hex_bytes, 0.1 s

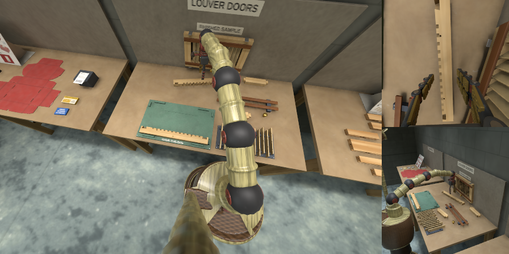R 93 752 787, 0 100 0, -5 0 100, 64. Base. Head 11 66. Camera 846, 0 92 40, 100 0 0

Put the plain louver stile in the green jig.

7FF7F6840800800800831800800800800800
